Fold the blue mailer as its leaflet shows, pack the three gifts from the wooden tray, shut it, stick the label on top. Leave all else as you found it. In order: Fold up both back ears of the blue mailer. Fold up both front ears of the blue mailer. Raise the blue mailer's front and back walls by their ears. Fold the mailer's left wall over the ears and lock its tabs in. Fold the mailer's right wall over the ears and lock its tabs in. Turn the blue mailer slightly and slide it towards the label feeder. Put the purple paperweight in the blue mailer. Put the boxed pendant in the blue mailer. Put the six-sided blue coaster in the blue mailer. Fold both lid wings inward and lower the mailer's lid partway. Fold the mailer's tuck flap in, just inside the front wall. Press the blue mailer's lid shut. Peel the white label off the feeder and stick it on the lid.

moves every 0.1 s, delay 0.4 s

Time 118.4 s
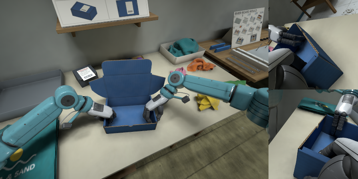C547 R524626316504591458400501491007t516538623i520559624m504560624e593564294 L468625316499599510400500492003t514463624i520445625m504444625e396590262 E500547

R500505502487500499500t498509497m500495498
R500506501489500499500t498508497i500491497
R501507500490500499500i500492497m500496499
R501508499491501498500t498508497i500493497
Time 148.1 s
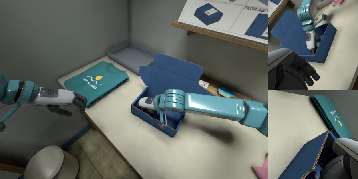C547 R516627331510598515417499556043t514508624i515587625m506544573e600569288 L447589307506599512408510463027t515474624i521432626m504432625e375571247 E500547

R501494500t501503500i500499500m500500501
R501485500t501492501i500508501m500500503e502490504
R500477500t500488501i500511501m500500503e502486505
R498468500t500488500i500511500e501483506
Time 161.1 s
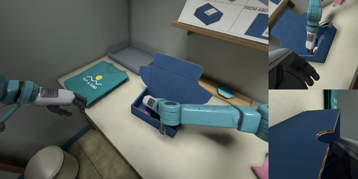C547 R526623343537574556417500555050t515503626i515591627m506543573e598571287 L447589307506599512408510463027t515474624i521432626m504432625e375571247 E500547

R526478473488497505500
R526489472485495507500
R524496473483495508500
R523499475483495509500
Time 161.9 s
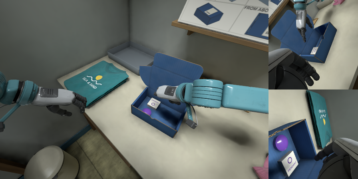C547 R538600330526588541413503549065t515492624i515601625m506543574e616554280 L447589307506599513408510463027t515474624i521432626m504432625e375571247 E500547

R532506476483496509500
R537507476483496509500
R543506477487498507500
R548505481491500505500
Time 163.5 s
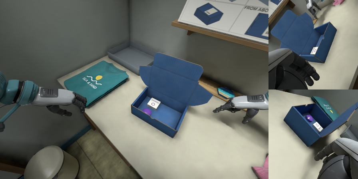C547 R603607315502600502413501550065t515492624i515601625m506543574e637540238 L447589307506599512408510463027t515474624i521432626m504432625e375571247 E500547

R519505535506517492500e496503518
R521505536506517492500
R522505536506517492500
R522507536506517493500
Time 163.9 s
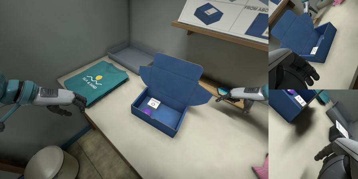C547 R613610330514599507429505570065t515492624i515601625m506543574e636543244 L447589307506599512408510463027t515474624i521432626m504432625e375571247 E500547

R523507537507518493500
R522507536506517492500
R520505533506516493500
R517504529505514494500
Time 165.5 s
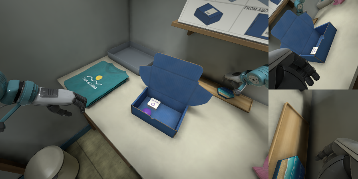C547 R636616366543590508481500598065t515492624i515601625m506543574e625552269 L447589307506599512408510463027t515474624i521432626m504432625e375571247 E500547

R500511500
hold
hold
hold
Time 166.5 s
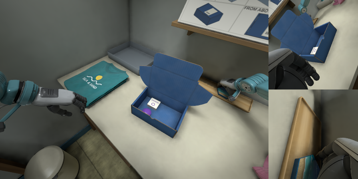C547 R636627366542590510478500597063t515493625i515600625m506543574e622557271 L447589307506599512408510463027t515474624i521432626m504432625e375571247 E500547

Rt501502500i501498500
Rt501510501i501490501m500500498
Rt501517501i501483501m500500497
Rt501520501i501480501m500500497
R500500500t502520500i502479500m500500497
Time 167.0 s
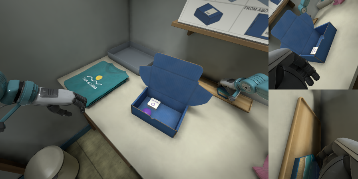C547 R636627366542590510478500597056t515498624i514594625m506543574e622557271 L447589307506599512408510463027t515474624i521432626m504432625e375571247 E500547

R500497500m500500497
R500491500m500500497e503492499
R500485500t500520500m500500497
R499479498
R498474497m500500497
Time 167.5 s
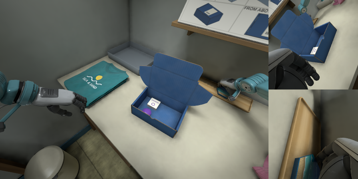C547 R636627366542590510478500597053t514500624i514592625m506543571e622557271 L447589307506599512408510463027t515474624i521432626m504432625e375571247 E500547

R498478498
R499488499m500500497
R500497500
hold
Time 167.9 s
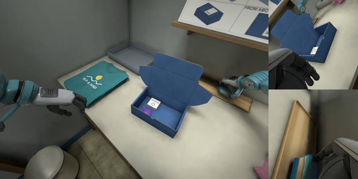C547 R636623366543590510478500597053t515500624i515592626m506543568e624553270 L447589307506599512408510463027t515474624i521432626m504432625e375571247 E500547

Rm500501499
R499500499500499500500
R495499492499496501500
R490497484498493503500
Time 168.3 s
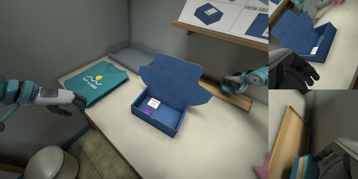C547 R636615365542590510478500597053t515500624i515592626m506543564e625551268 L447589307506599512408510463027t515474624i521432626m504432625e375571247 E500547

R484495475496489505500
R479494470495486506500
R476494466495484507500
R475493463494483508500
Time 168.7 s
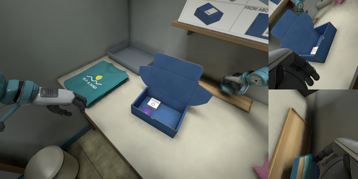C547 R634615363541591510474501597053t515500624i515592626m506544563e626551267 L447589307506599512408510463027t515474624i521432626m504432625e375571247 E500547

R475493462494482508500
R475493462493482508500t501521501m500501499
R476494462493482508500
R478494463494482508500
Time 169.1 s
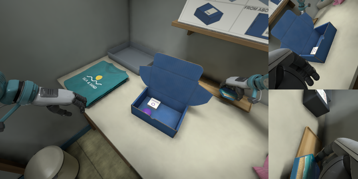C547 R626613352533594512458503591053t515500624i515592626m506544563e631547257 L447589307506599512408510463027t515474624i521432626m504432625e375571247 E500547

R480494464494482508500
R481494464494482509500
R478494464493482509500
R474494463493483508500
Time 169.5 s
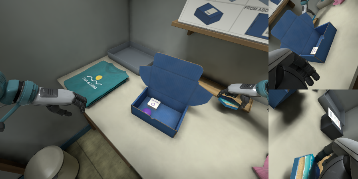C547 R615610334518598510433505574054t515500625i515592626m506545562e635544247 L447589307506599512408510463027t515474624i521432626m504432625e375571247 E500547

R465493466494485506500
R458493470495488505500
R451494478495491504500
R447496485496493502500
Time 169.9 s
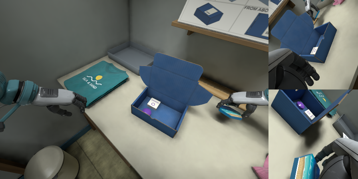C547 R605608319505600504416502555054t515500625i515592626m506545562e636541239 L447589307506599512408510463027t515474624i521432626m504432625e375571247 E500547

R444496492497495501500t502520500i500480500
R443496498498496501500
R444496505502498500500e493508533
R447496511506501497500
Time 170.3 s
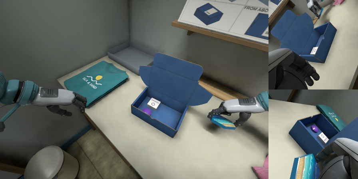C547 R590606308499600499409500542054t515500625i515592626m506545562e637540237 L447589307506599512408510463027t515474624i521432626m504432625e375571247 E500547

R455495514510504494500
R462495515513506493500
R469495516516508493500
R473496517517509492500
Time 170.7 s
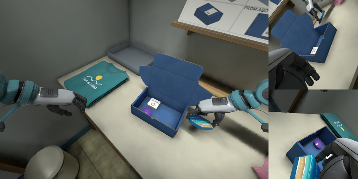C547 R564604308500600498407501537054t516500625i514592625m506545562e635544248 L447589307506599512408510463027t515474624i521432626m504432625e375571247 E500547

R475499517517509492500t499521500
R474503518516508493500
R475516518513507494500
R478530516509505496500
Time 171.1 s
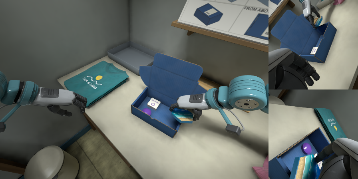C547 R549603315511598517411502545054t517500624i514592625m506545562e630547262 L447589307506599512408510463027t515474624i521432626m504432625e375571247 E500547

R489542509505503498500e484525510
R499546502
R503541498
R502532498
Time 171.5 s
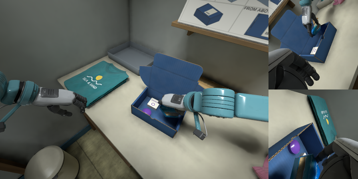C547 R540605322522592533416501554054t516500624i514592625m506545562e620555275 L447589307506599512408510463027t515474624i521432626m504432625e375571247 E500547

R501521499
R501513500
hold
hold
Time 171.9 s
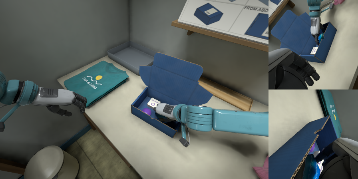C547 R537623324524590536417500556054t516500624i514592625m506545562e615565276 L447589307506599512408510463027t515474624i521432626m504432625e375571247 E500547

hold
Rt500516501i501485501
Rt500505501i500495501
R501502501t500499500i500501500
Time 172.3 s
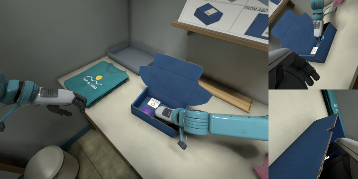C547 R537627324524590536417500556054t514499624i514592625m506545562e615568275 L447589307506599513408510463027t515474624i521432626m504432625e375571247 E500547

Rt500498500i500501500
Rt500498500i500502500
Rt500498500i500502500
Rt501495500i500506500m500499502
Rt502495500i501507500m500499506
Rt503495500
Ri501501500m500500506
Rt501501500i501500500m500499507
Rt501507502i501495502m500499504
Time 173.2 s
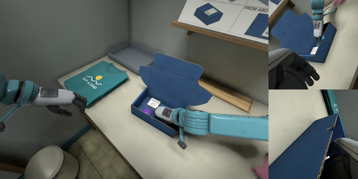C547 R537627324524590536417500556061t513495624i514597626m506545563e615568275 L447589307506599512408510463027t515474624i521432626m504432625e375571247 E500547

Rt501512502i501490502m500500499
Rm500500497
Rt501511501i501492501m500500497
Ri500496501m500500497
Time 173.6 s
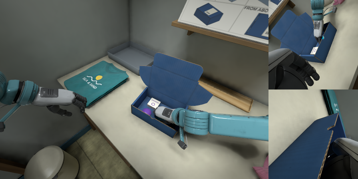C547 R537628324524590536417500556066t515492624i515601625m506544571e615568275 L447589307506599512408510463027t515474624i521432626m504432625e375571247 E500547

Rt501508501i500498500m500500497
Rt501505501i500499500m500500497
Rt501503501i500501500m500500497
Rt501502501i500502500m500501498
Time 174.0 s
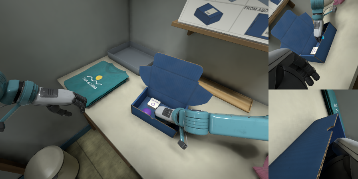C547 R537627324524590536417500556057t514496625i515593627m506543570e615568275 L447589307506599512408510463027t515474624i521432626m504432625e375571247 E500547

Rt502501500i501503499m500501500
Rt502502501i501501500
Rt502504501i501498501
Ri500499500m500500499
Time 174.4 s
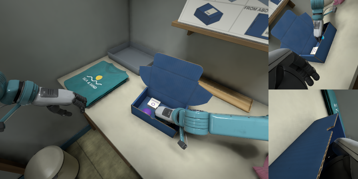C547 R537627324524590536417500556057t514497625i515594627m506544566e615568275 L447589307506599512408510463027t515474624i521432626m504432625e375571247 E500547

Rt501506501i500495501
Rt501507501i500494501m500500498
Rt501505501i500495501
Ri501497501m500501498
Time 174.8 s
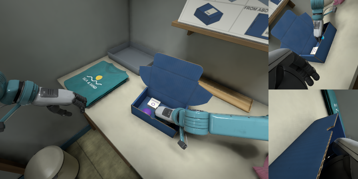C547 R537627324524590536417500556058t514497625i515595627m506544566e615568275 L447589307506599512408510463027t515474624i521432626m504432625e375571247 E500547

Rt502503500i501498500
hold
Rt501505501i500496501
Ri500498500
Rt501504501i501500500
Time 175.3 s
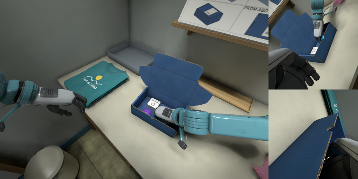C547 R537627324524590536417500556057t514498626i515595627m506545563e615568275 L447589307506599512408510463027t515474624i521432626m504432625e375571247 E500547

Rm500499501
Rt501506501i500498500
hold
Rm500500499
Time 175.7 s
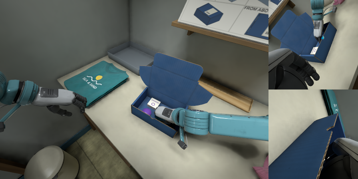C547 R537627324524590537417499556057t514497625i515594627m506545563e615568275 L447589307506599512408510463027t515474624i521432626m504432625e375571247 E500547

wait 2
R501499500t501503500i501499500
R501496500t501500500i500501500m500500501
R501496500t499500500i499500500
Ri499501500
R500499500t499501500
hold
Rt500501500
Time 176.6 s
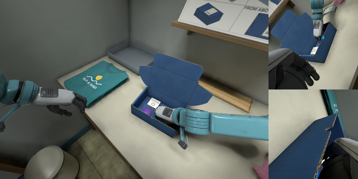C547 R537627324524590536417500556058t515496625i515593627m506545563e615567275 L447589307506599512408510463027t515474624i521432626m504432625e375571247 E500547

Rt500497500i501504499
R499499501i501505499
R498497502i500504499
R498496501t501497500i500505499m500499504
R499495500t501497499i500505499m500500506
R499493500t501497499i501505498m500500506
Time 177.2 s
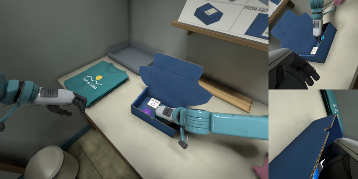C547 R537626324524590536417500556060t514495625i514594627m506545563e615567275 L447589307506599512408510463027t515474624i521432626m504432625e375571247 E500547

R500494500t500497500i500504499m500500506
Ri500503499m500499505
hold
Ri500501500
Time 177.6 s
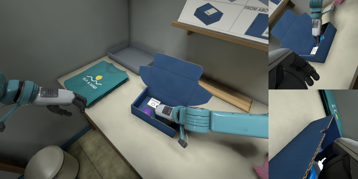C547 R537624324524590536417500556065t515492624i515599626m506544567e615566276 L447589307506599512408510463027t515474624i521432626m504432625e375571247 E500547

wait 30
R499490501
R498478501
R497466502
R497460503499500500500e501478510
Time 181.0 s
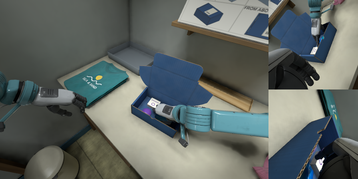C547 R537623324524590536417500556069t515490623i515604624m506543574e615566276 L447589307506599512408510463027t515474624i521432626m504432625e375571247 E500547

R497462505495500502500
R497468506491500506500
R499478506488500508500
R499485505487500509500
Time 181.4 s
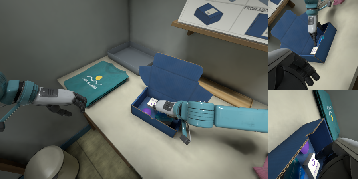C547 R536617324524590536417500556069t515490623i515604624m506543574e615563278 L447589307506599512408510463027t515474624i521432626m504432625e375571247 E500547

R499489505486500510500
R500491505487500510500
R501492505489500508500
R500494503492500505500
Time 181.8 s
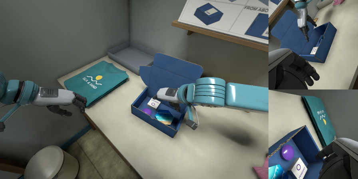C547 R535602326518595526417500556069t515490623i515604624m506543574e616554280 L447589307506599512408510463027t515474624i521432626m504432625e375571247 E500547

R499496502496500503500
hold
hold
hold
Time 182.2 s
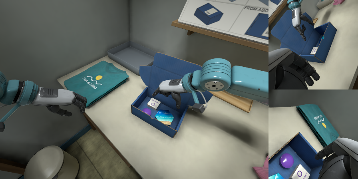C547 R534598327505600508417500556069t515490623i515604624m506543574e617551280 L447589307506599512408510463027t515474624i521432626m504432625e375571247 E500547

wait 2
Ri501500500m500500504
Rt500499500i503501500m499501518
Ri505501500m498520540
Rt501499500i505501500m498550545
Rm499559531
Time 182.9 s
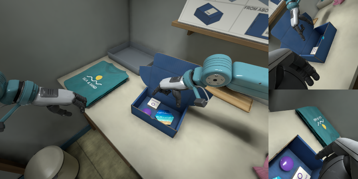C547 R534597328503600505417500556069t515490623i515604624m506543574e617551280 L447589307506599512408510463027t515474624i521432626m504432625e375571247 E500547

Rm500544510
hold
hold
R501496500501496500500t500502500i500494501m500498500 L502498503501502501500t500503500i500497500m500497500
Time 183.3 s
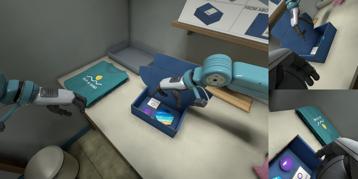C547 R534597328503600505417500556075t515488623i519605624m505552605e617551280 L447589307506599512408510463027t515474624i521432626m504432625e375571247 E500547

R502491499502492499500t500507501i500488501m500491500 L505494507502505501500t500508500i500492500m500492500
R503486500504488499500t499512501i500485501m500487500 L508491512503509502500
R504483499505485499500t499515501i500488500m500488500 L510489515504511503500
R505482499506482499500t500513500i500489500m500488500 L511487516505512503500
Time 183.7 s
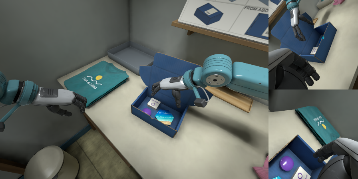C547 R534597328503600505417500556096t515488623i521605624m504605625e617551280 L447589307506599512408510463027t515474624i521432626m504432625e375571247 E500547

R505481499506482498500t500512500i500489500m500488500 L511487517505512503500
R504481500506482498500t500512500i500489500m500488500e502490499 L511487517505512503500
R504481499506482498500t500510500i500495500m500494500e502490499 L511487517505512503500
R505481499506482499500t500503500i500497500m500495500 L511487517505512503500
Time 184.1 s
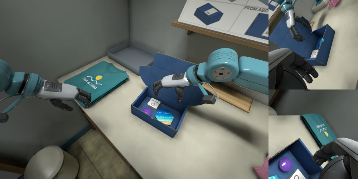C547 R535591328503599510409498542076t515500625i521589626m504593625e619548279 L450586311504599516404508474042t515482624i521424626m504425625e379572256 E500547

R505481499506482499500t500503500m500496500 L511487517505511503500
R505483500505483499500t500501500i500497500m500499500 L510488515505510503500
R504485500504486498500t501509499i500493499m500497500 L508490513504509503500
R502489500504490499500t500501500i500499500m500499500 L506493509503507502500
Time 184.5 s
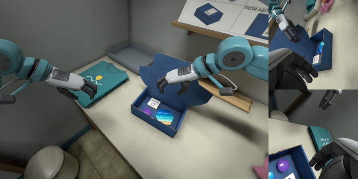C547 R537584328501598520401498517049t515515625i521577626m504579625e620545278 L454580319503597522400505492043t515482624i521424626m504424625e385572268 E500547

R501493500503493499500i500502500 L504495506502505501500
R501497500 L502498503
R501499500500499500500
R500500500
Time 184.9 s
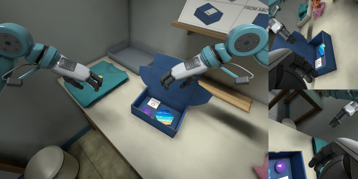C547 R539576328497596527400499493042t515518624i521574625m504577625e620543278 L458575325503596528400501507043t515482624i521424626m504424625e392570277 E500547

hold
hold
B500502497
B500507487
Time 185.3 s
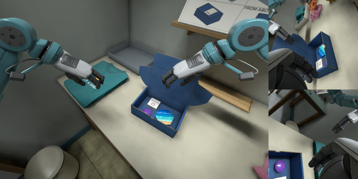C547 R539574328496595530401500486043t515518625i521576625m504575625e620542278 L459574327503596529401500512043t515482624i521424626m504424625e393569280 E500547

B500513474
B501520461
B502527450
B502532440
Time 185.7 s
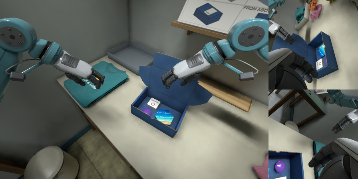C547 R539574328496595529401500486043t515518625i521576625m504575625e620543279 L459574327503596529401500512043t515482624i521424626m504424625e393569279 E500547

B502535433
L500499500 B503537428
B503538426
B503538427
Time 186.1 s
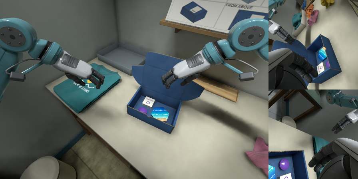C547 R539574328496595530401500486043t515518625i521576625m504575625e619543278 L459574327503596529401500512043t515482624i521424626m504424625e393569280 E500547

B503536430
B503533436
B502529444
B501523454
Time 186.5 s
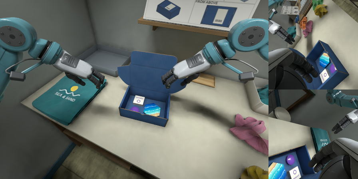C547 R539574328496595530401500486043t515518625i521576625m504575625e620543281 L459574327503596529401500512043t515482624i521424626m504424625e394569277 E500547

B500517466
B500511479
hold
R500500500
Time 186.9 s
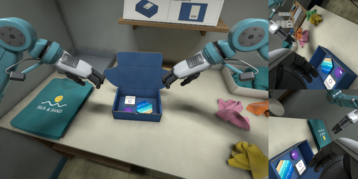C547 R539574328496595530401500486043t515518625i521576625m504575625e620543280 L459574327503596529401500512043t515482624i521424626m504424625e394569278 E500547

hold
hold
hold
R498500503500497499500 L502500503500504501500
